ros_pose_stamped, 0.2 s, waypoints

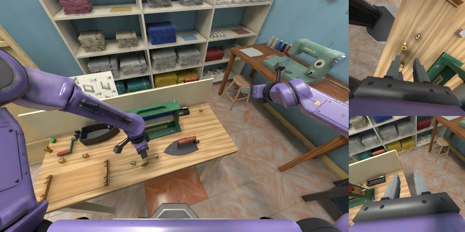R 604 -349 324, 82 9 -57, 11 -99 0, 38. L 387 157 109, -10 1 -99, 82 57 -8, 36. Base. Head 0 50. Camera 127 0 704, 64 0 -77, 0 -100 0
right_pose: {position: {x: 0.6036, y: -0.3493, z: 0.3244}, orientation: {x: -0.885, y: -0.051, z: -0.463, w: 0.025}}
right_gripper: {position: 0.0379}
left_pose: {position: {x: 0.3875, y: 0.1569, z: 0.1086}, orientation: {x: -0.466, y: -0.884, z: 0.019, w: 0.046}}
left_gripper: {position: 0.0359}
base: {forward: 0.0000, left: 0.0000, turn_left: 0.000}
head: {pan: -0.001, tilt: 0.878}

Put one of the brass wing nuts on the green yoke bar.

right_pose: {position: {x: 0.6035, y: -0.3491, z: 0.3245}, orientation: {x: -0.885, y: -0.051, z: -0.463, w: 0.025}}
left_pose: {position: {x: 0.3739, y: 0.1579, z: 0.0906}, orientation: {x: -0.549, y: -0.836, z: 0.008, w: 0.017}}
